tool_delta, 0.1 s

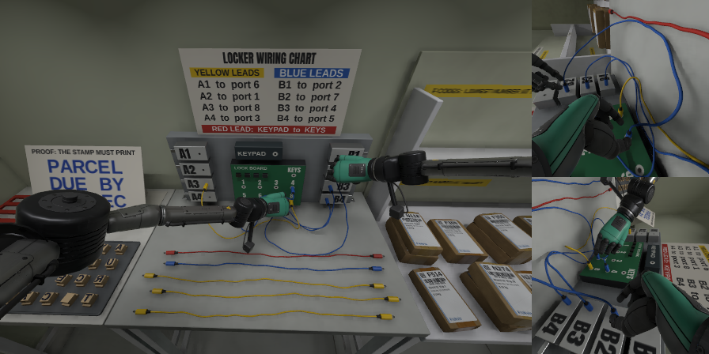R 223 411 506, 3 67 74, -100 -1 5, 12, tips 15 28 124, 15 66 126, 6 43 72, -10 41 64, -22 39 58. L 37 544 509, -1 61 79, -100 -1 -1, 12, tips 15 -28 125, 15 -66 125, 6 -44 74, -10 -40 66, -21 -39 59. Base. Head 0 36. Camera 609, 0 63 78, 100 0 0

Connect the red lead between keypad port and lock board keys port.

R514500469506500505499t500500500i500499500m500501502r500500502l500500500 L506501456496500497501t500501499i500500500m500500499r500500499l500500500 B500500500 E501500
